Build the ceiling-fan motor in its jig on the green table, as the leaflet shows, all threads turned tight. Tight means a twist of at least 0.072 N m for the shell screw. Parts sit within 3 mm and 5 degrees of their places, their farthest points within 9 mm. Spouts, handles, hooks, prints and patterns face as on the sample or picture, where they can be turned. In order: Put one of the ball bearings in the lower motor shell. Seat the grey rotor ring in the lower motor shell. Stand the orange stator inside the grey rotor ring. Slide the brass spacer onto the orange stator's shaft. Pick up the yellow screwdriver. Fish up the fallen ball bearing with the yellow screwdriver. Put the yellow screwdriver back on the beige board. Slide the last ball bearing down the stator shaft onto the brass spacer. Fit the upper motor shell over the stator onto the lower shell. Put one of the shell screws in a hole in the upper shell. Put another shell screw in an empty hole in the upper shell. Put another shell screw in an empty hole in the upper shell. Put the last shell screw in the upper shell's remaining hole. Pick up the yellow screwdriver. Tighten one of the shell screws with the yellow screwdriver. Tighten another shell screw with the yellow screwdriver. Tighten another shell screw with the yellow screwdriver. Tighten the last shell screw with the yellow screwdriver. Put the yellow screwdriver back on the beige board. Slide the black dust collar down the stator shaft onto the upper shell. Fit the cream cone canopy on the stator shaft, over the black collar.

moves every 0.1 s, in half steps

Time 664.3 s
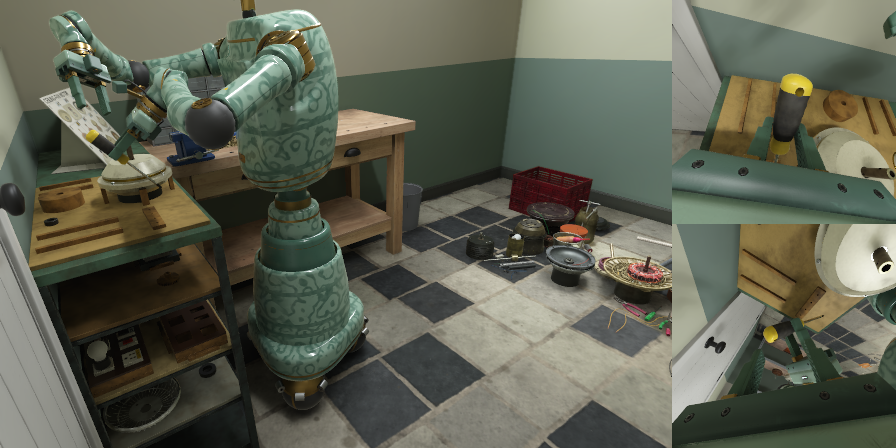C525 R353539505531581450533541585056e337527598 L361565494432566470457497590031e438540450

L482484495470556511500
L486486496471556512500
L490488498471558512500
L494488500470556511500
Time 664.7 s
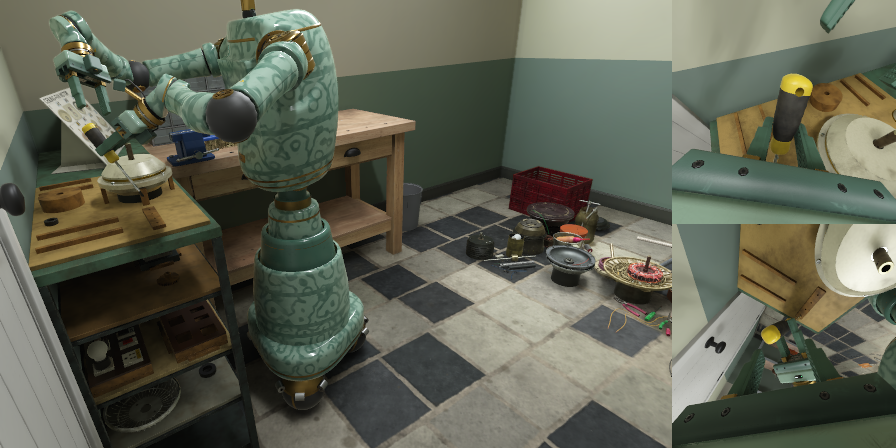C525 R353539505531581450533541585056e337527598 L357563493418555487497518598031e451535444

L495488504472552511500
L498490507477544510500
L504492507483532507500
L505492506488520505500
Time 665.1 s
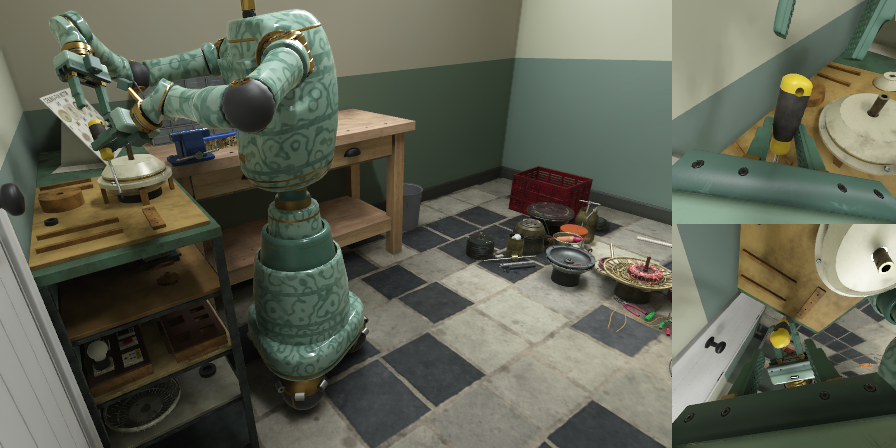C525 R353539505531581450533541585056e337527598 L356561494413548509530539587031e459531441

L504494505494510502500
L501498502
hold
hold
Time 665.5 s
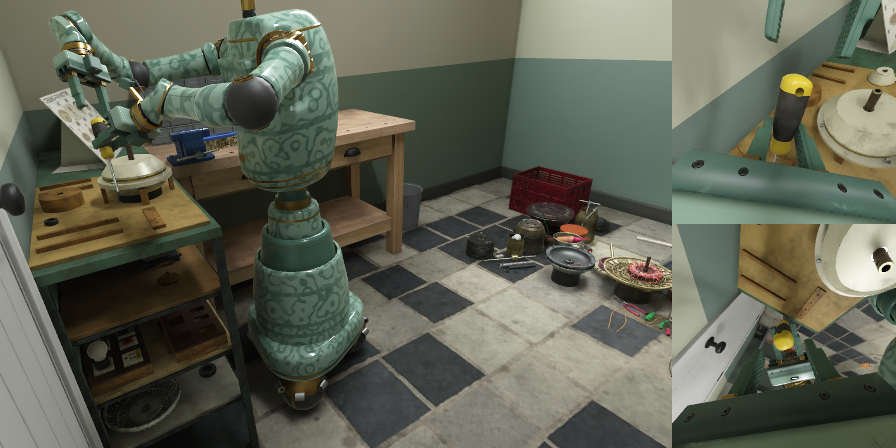C525 R353539505531581450533541585056e337527598 L357560494413547512534542584031e460530441

R506510492
R511524485
R516538476498500501500
R517544471
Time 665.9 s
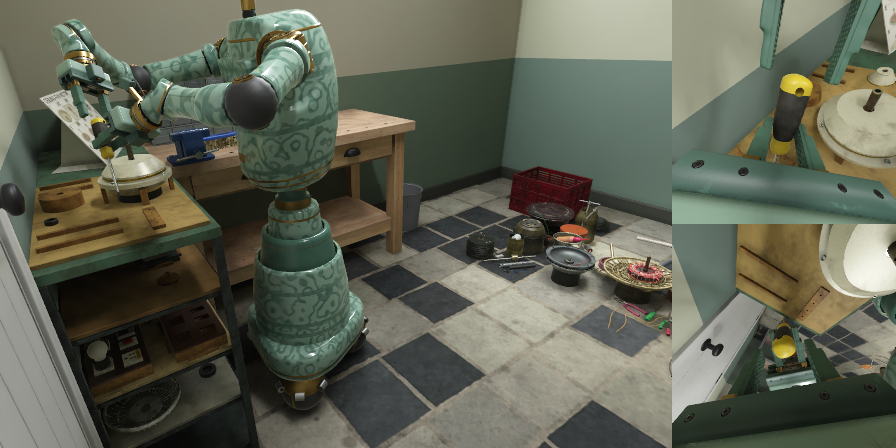C525 R355546501531580449532541585056e339530596 L357560494413548512534542584031e460530441

R519544473
R514536477
R511528482
R509518489
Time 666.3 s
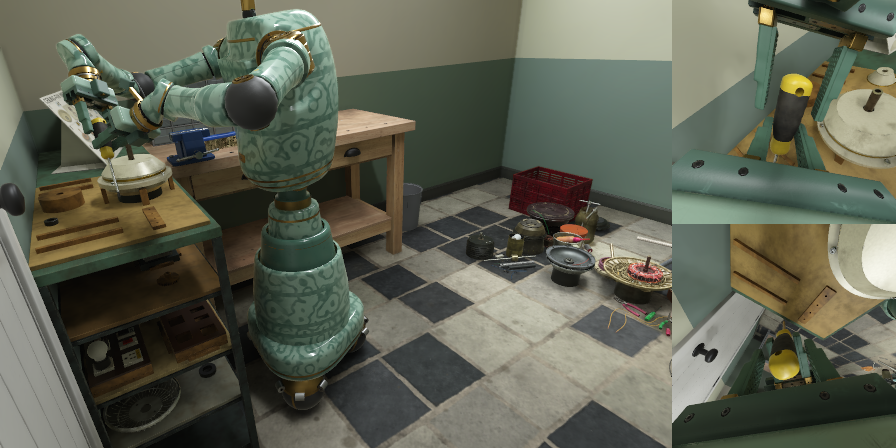C525 R358553496531580449532541585056e341535592 L357560494413548512534542584031e459530441

R505508496
hold
hold
R501498502500500500460
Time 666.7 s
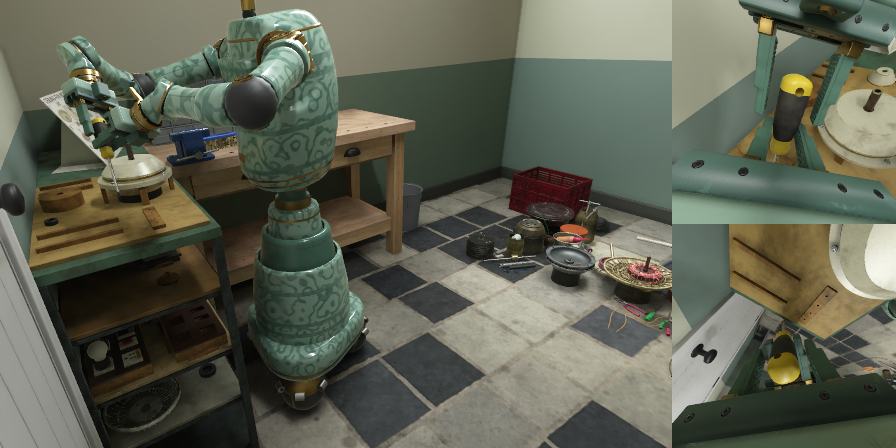C525 R358554496531580449532541585056e342536592 L357560494413548512534542584031e459530441

R500498500500500500460
R500500500500500500462
hold
hold
R501498502
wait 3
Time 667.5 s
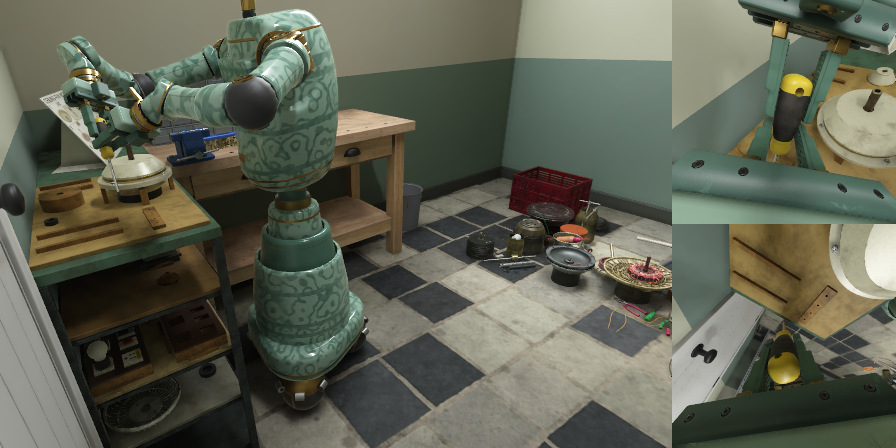C525 R358554496531580449532541585033e342536592 L357560494413548512534542584031e459530441

L501500502500500500525
hold
hold
hold
R498498501 L500498500
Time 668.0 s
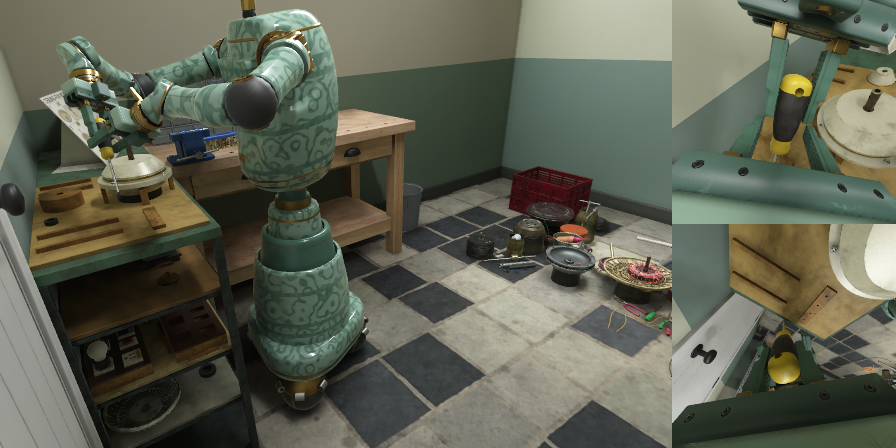C525 R358554496531580449532541585033e342536591 L357560494413548512534542584056e459530441

R494498502
R487500506
R477500510 L501500502
R471498512500494503500 L503502497
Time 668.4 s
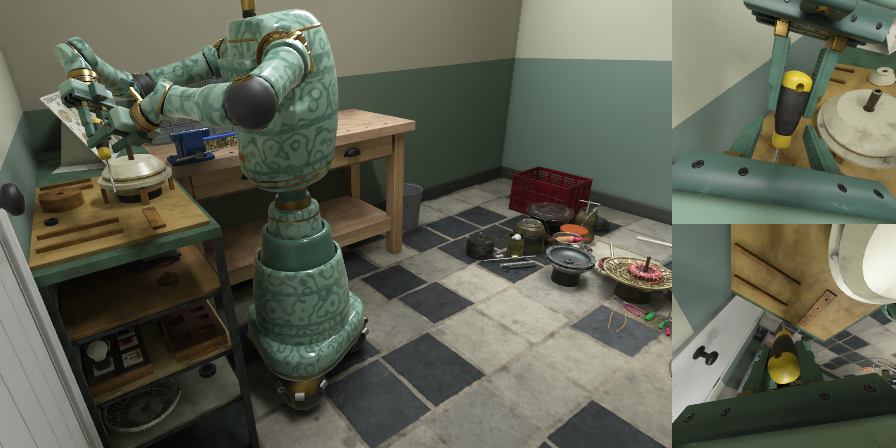C525 R355554497531580449532541585033e341536592 L356560494413548512534542584056e459530441

R471494515500488506500 L505504488
R479490516499476508500 L509508474
R489488515499462514500 L512512463
R496486514500450518500 L514516453
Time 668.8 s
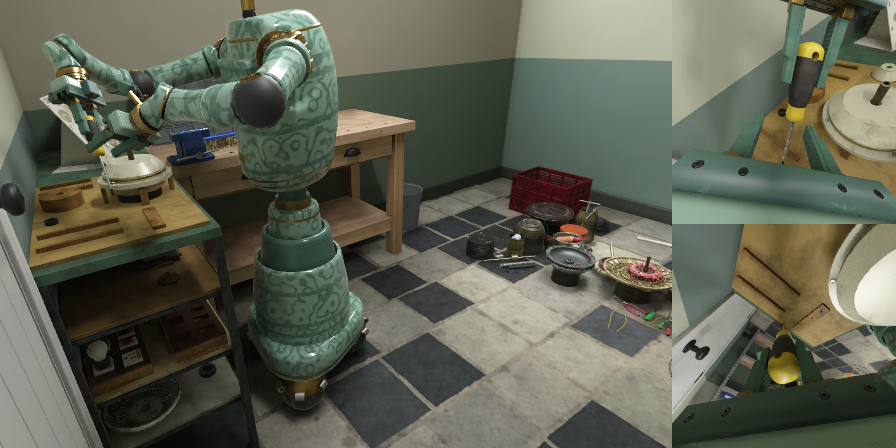C525 R350553500534583455513543589033e341533592 L358562489413548512534541584056e464529440

R501484513500444521500 L516518446
R501486513500442521500 L516518446
R499488514498442523500 L515516450
R499488514498442523500 L513512460
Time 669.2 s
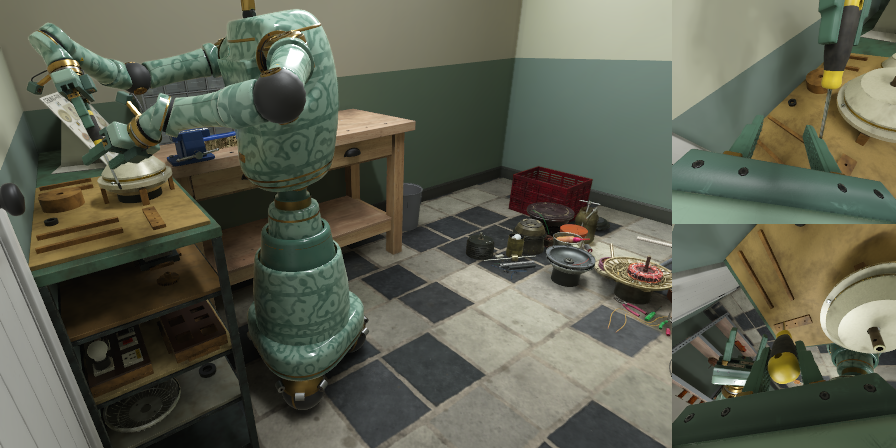C525 R350550502537588468473542587033e342527586 L361566479413548512534541584056e473527440

R500486516498440523500 L508508472
R498486515500440521500 L505506485
R498488515500440521500
R498488515498442523500
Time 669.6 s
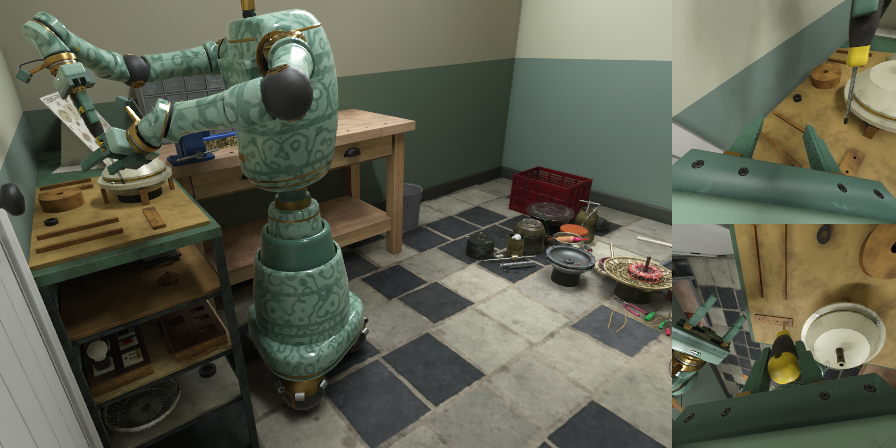C525 R349548506531594485427534560033e345522581 L362568473413548512534541584056e476527440

R498488515498442523500
R495488515498440523500
R496488514500440521500e502472496
R495488512500442521500e497466503
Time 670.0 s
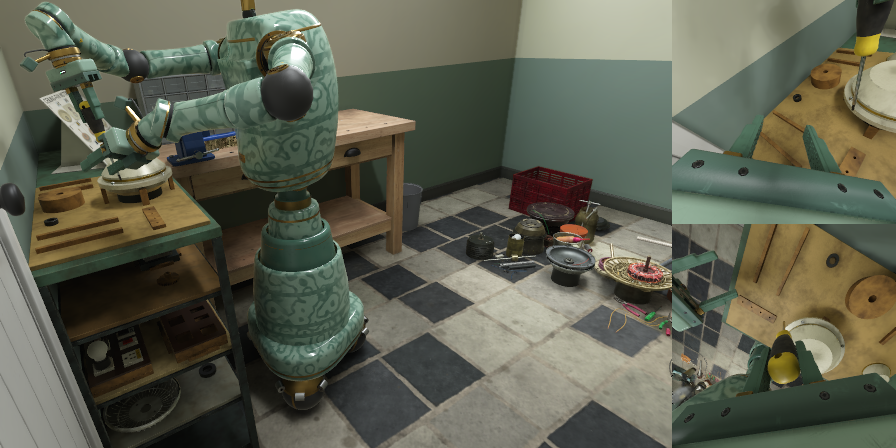C525 R348546509519598496404519521033e346517579 L362568473413548512534541584056e476527440

R493486514500442521500e497470505
R495488515499446520500e494478511
R496492514499452517500e493484514
R496498511499462514500e494494511
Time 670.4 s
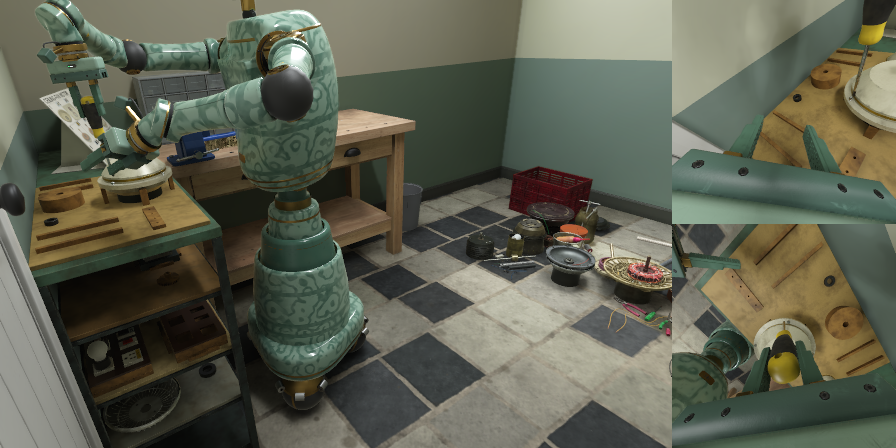C525 R347544512505600500402504480033e344512581 L363568473413548512534541584056e476527440

R498498510499476508500e495502507
R498500507500488503500e497504505
hold
R501498502
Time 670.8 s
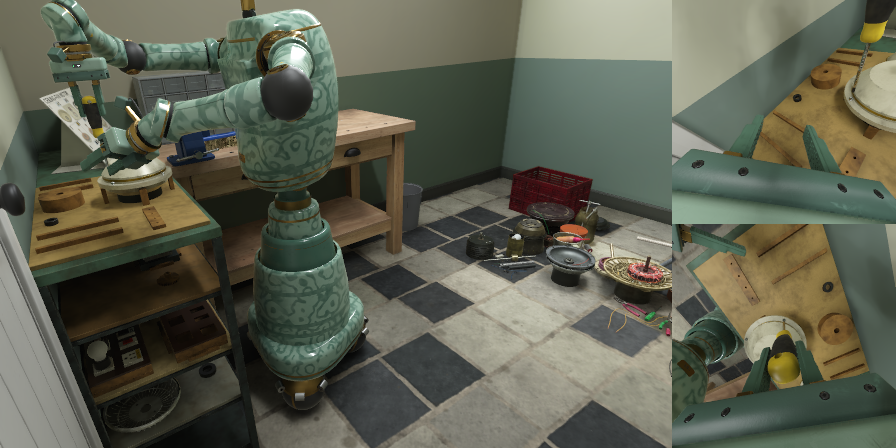C525 R346544513501600500405501469033e344513582 L362568473413548512534541584056e476526440

hold
hold
R500512503500482500500
R500524503500466500500
R500520503500474500500
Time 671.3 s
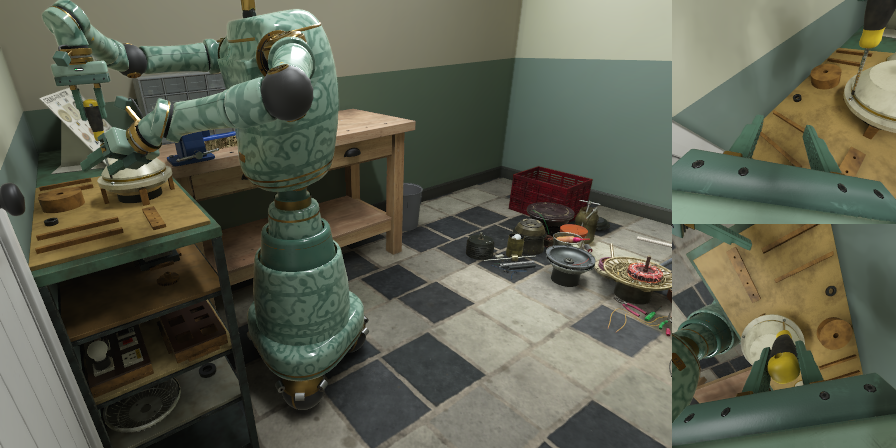C525 R346546513501600500408501460033e344516582 L363568473413548512534541584056e476527440

R500510500
R501504502
R501504502
R501508502
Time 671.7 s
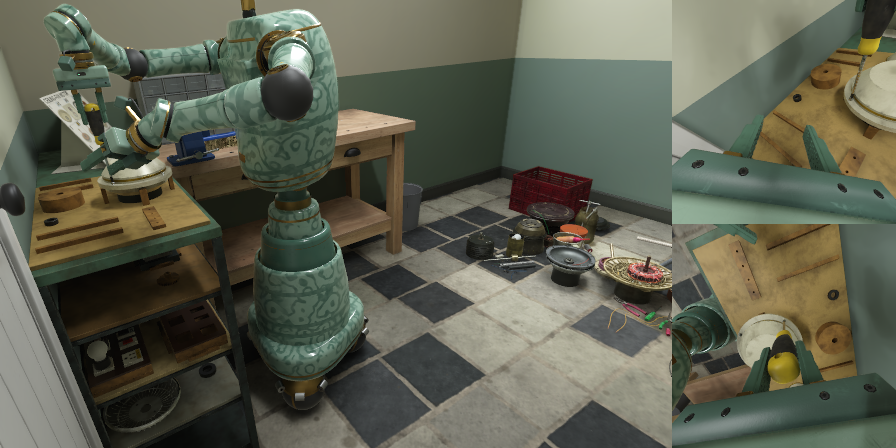C525 R346549514501600500412500453033e344518582 L362568473413548512534541584056e476527440

R501510502
hold
R500510500
hold
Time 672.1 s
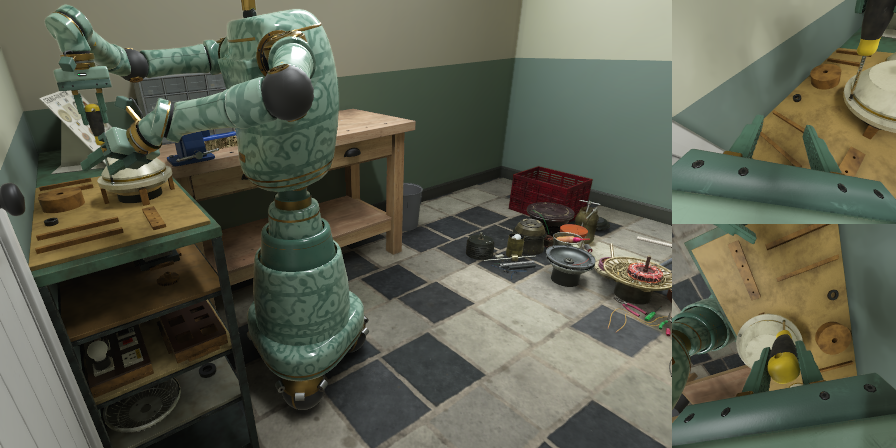C525 R346549514500600499412500453033e344518582 L363568473413548512534541584056e476527440

hold
R500510500500548500500
R500510500500598500500
R498510501500616500500
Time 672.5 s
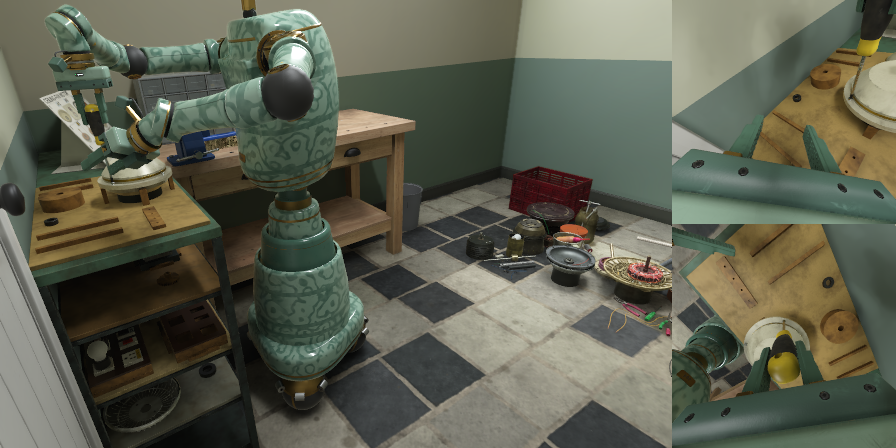C525 R346549514500600499403500476033e343515583 L363568474413548512534541584056e476527440

R500510500500618500500
R500510500500620500500
R500510500501620502500
R500510500501618502500
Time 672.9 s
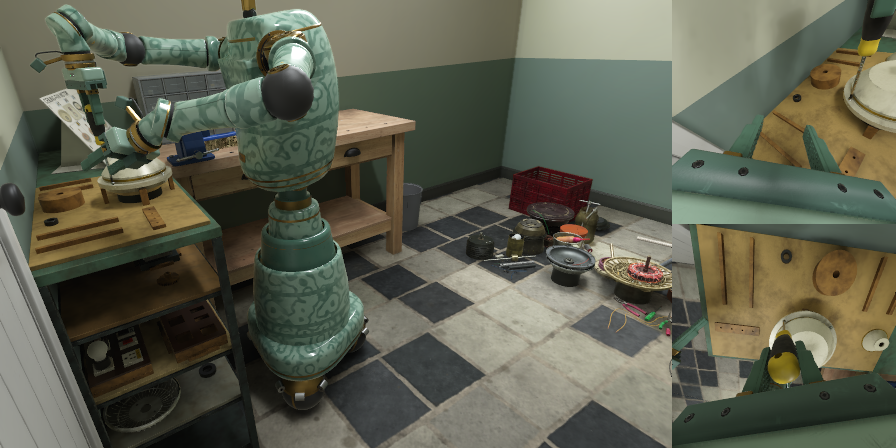C525 R346549514500600499419501559033e342506585 L363568474413548512534541584056e476527440

R498510501501620502500
R498508501501618502500
R498508501503618500500
R498508501503620500500
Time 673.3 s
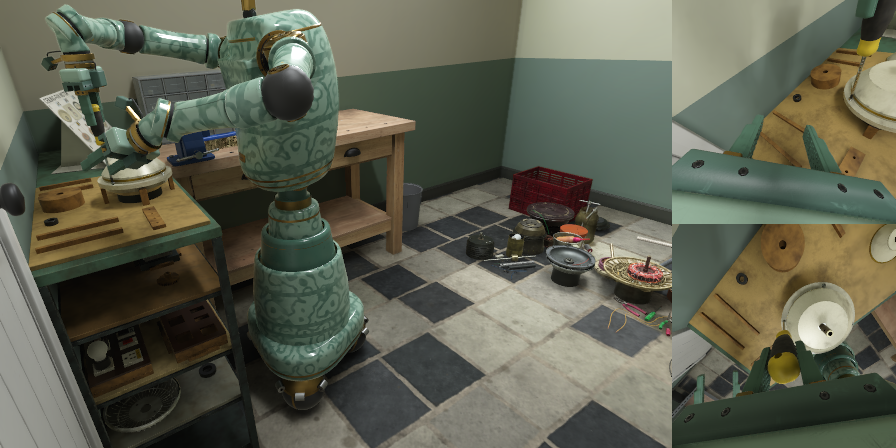C525 R346549513500600500506500600033e344498586 L363568473413548512534541584056e476527440

R500508503503620500500
R500508503503618500500
R500508503503618500500
R500508503503618500500
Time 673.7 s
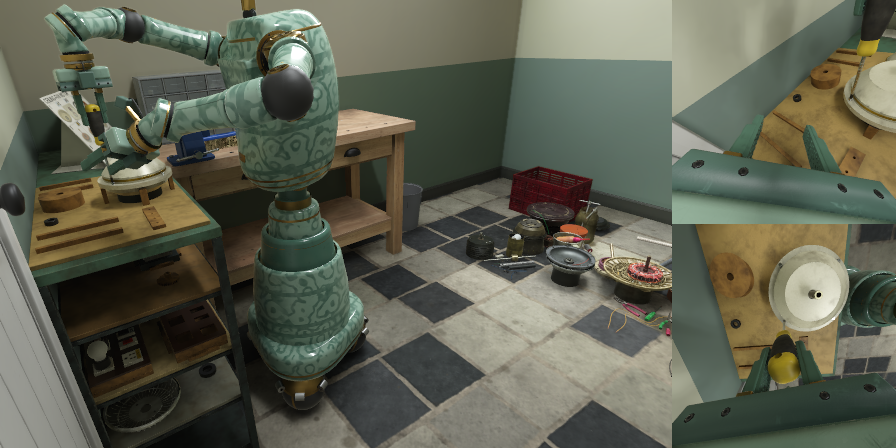C525 R346549513500600500581499559033e346490586 L363568473413548512534541584056e476527440

R500508503503618500500
R500508503504618499500
R500508503503620497500e509488495
R500508503503618500500e500504497
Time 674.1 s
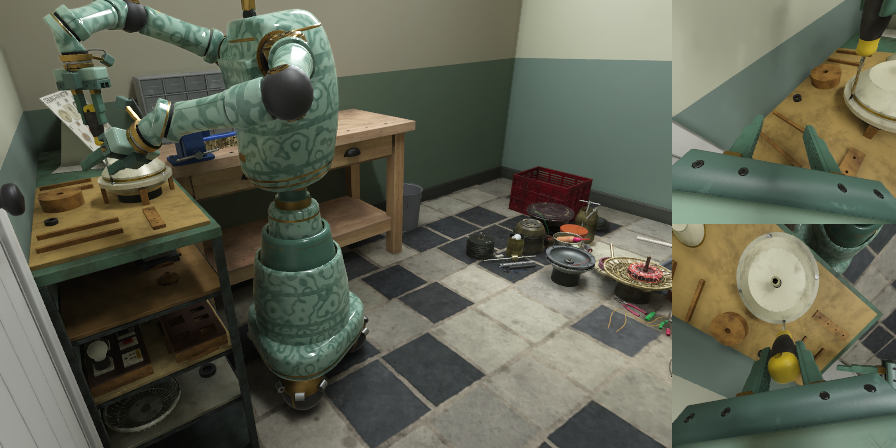C525 R346549513501600501597499474033e349484585 L363568473413548512534541584056e476527440

R500508503502618499500e499504498
R500510503502620499500e500500500
R500508503502612499500e499502498
R501500502502570499500e499504498
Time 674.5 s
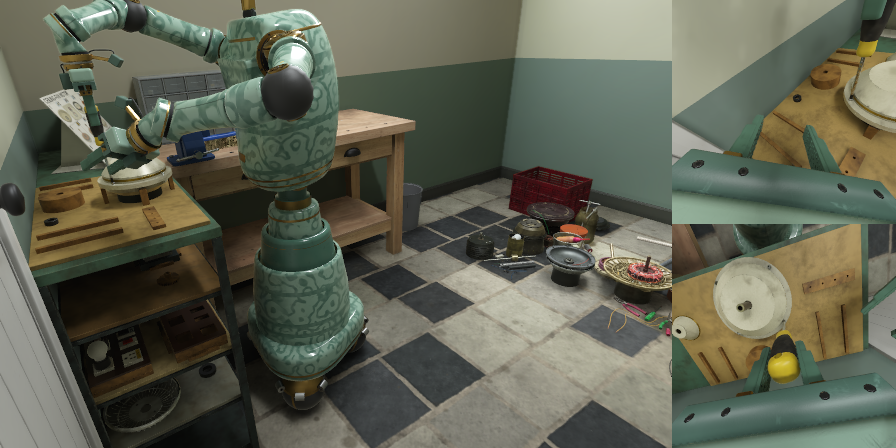C525 R346550514501600500543500410033e349484586 L363568473413548512534541584056e476526440

R501488502502518499500
R501486502502456499500
R503492503500410500500
R501500502500390500500
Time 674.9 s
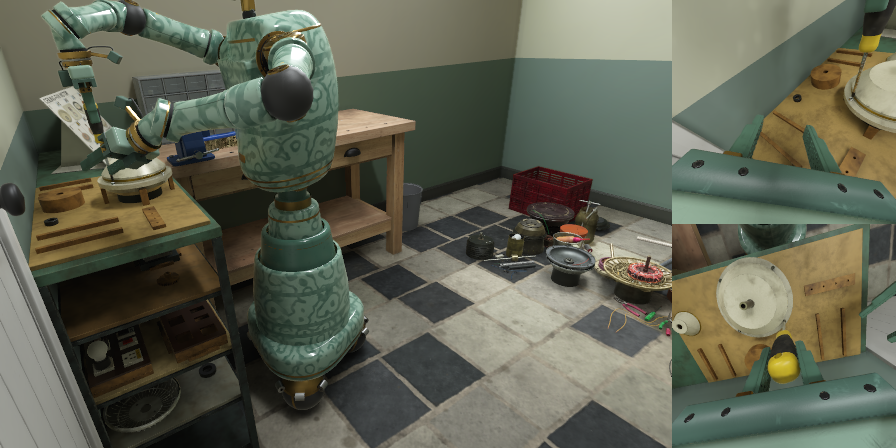C525 R346548514502600501555500417033e348487586 L362568473413548512534541584056e476527440

R500500500500384500500
R500500500500384500500
R501500502500384500500
R503500503502386499500
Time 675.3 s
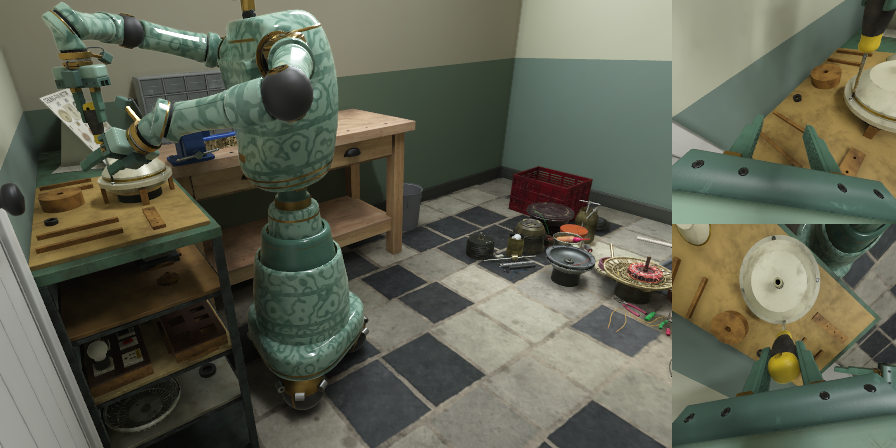C525 R346548514501600501600499500033e345496586 L362568473413548512534541584056e476527440

R501498502502386499500
R503498500500386500500
R503500500500384500500
R501500502500384500500
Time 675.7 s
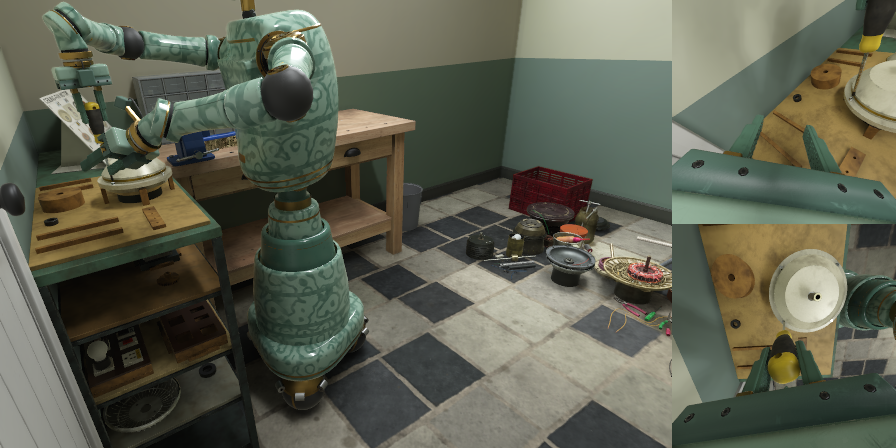C525 R346548514500600502565499576033e343504585 L362568473413548512534541584056e476527440

R501500502499384498500e497528497
R501498502499384498500
R501498502500386500500
R501500502500384500500
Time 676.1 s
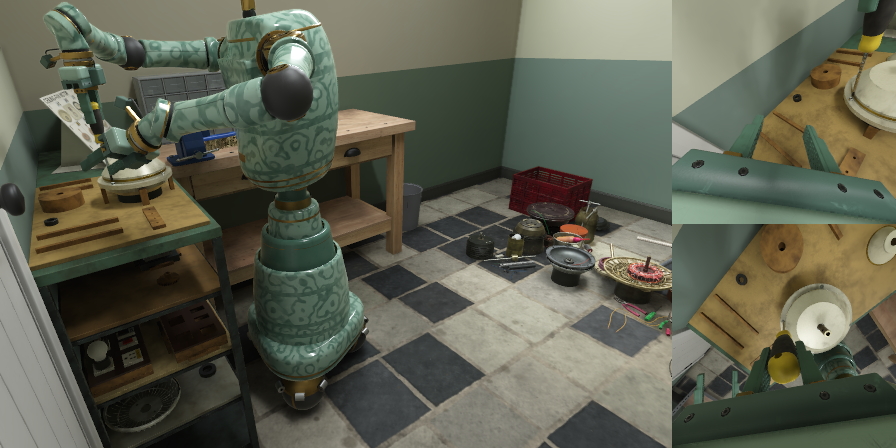C525 R346548514500600501483499599033e343511584 L362568473413548512534541584056e476526440

R500500500500384500500
R500498500500384500500e502516496
R503498500500386500500e500502500
R501498502500384500500e498502501
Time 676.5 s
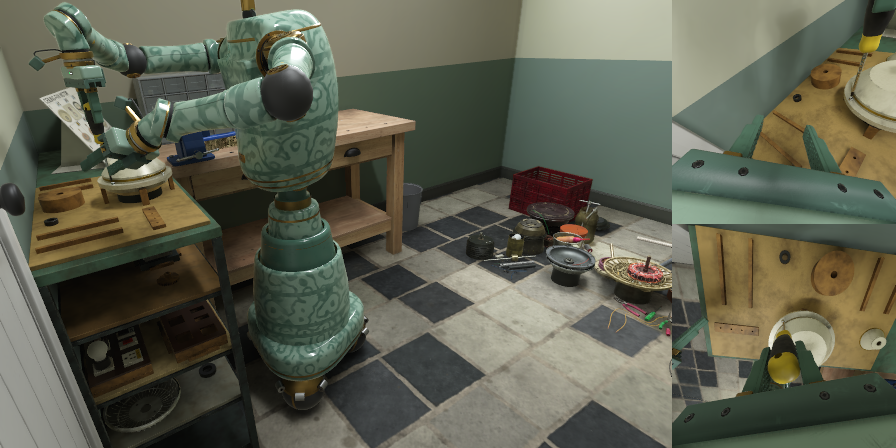C525 R346548514500600500414500551033e343515583 L362568473413548512534541584056e476527440

R500498500499384498500e500506500
R500500500499384498500e498500501
R501502502500392500500
R501508502500432500500
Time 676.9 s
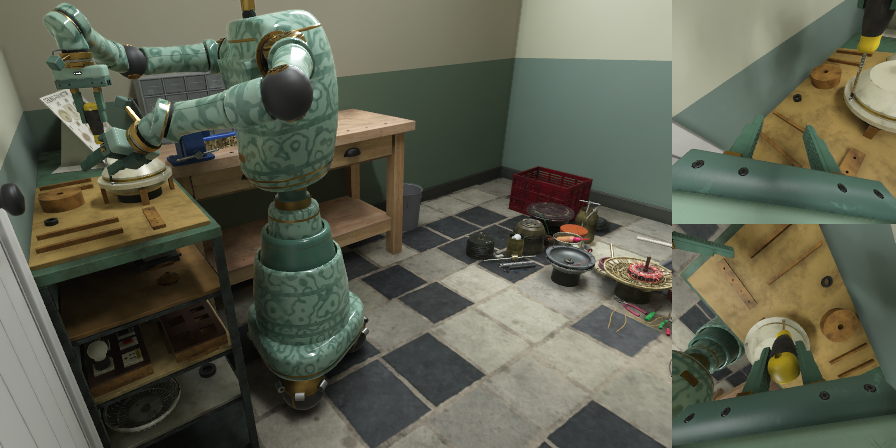C525 R346548514501600499405500469033e343517583 L362568473413548512534541584056e476527440

R502514499500474500500
R500510500
hold
hold
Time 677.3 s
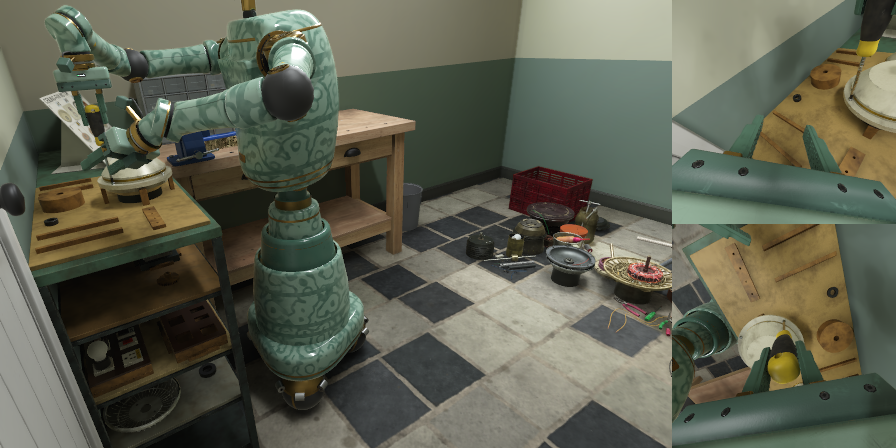C525 R346549514500600499409500458033e344519582 L363568474413548512534541584056e476527440

hold
hold
R500508500500550500500
R500508500500600500500
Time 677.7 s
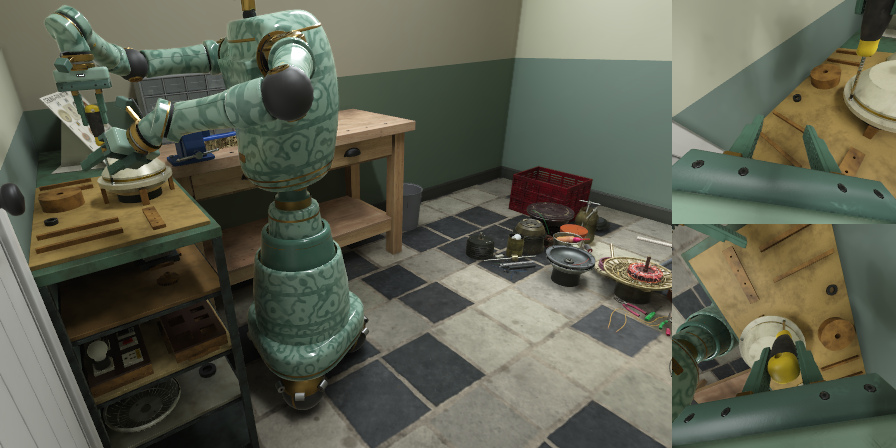C525 R346549514501600499404500471033e343517583 L363568474413548512534541584056e476527440

R500508500500618500500
R500508500501620502500
R500508500501620502500
R498508501501620502500
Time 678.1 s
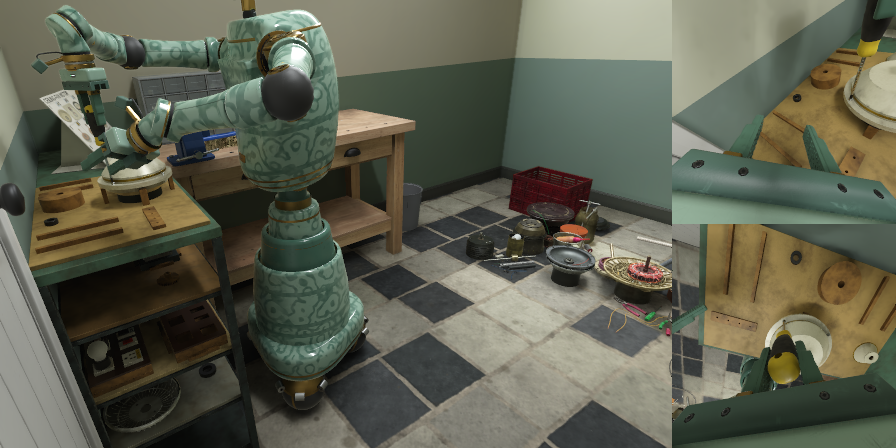C525 R346549513500600500417500555033e342508585 L363568473413548512534541584056e476527440

R498508501501620502500
R498508501501622502500
R498508501501620502500
R498508501501620502500
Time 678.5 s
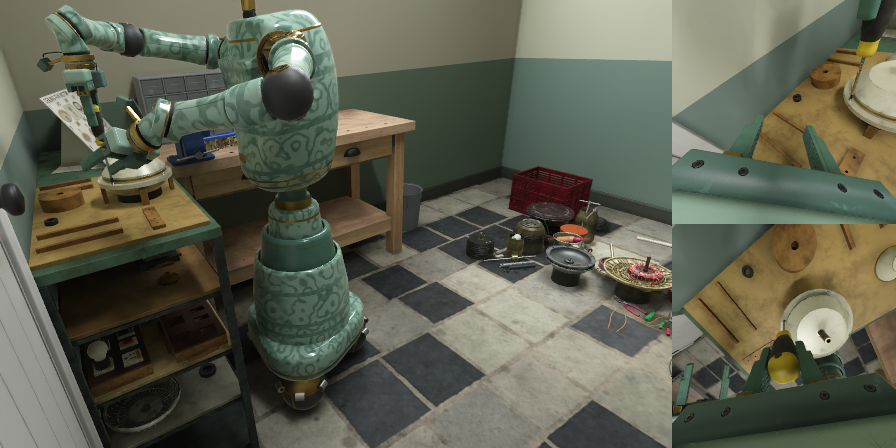C525 R346550513500600500489500599033e343500586 L363568473413548512534541584056e476527440

R498508501503622500500
R497508503503620500500
R500508503503618500500
R500508503503620500500
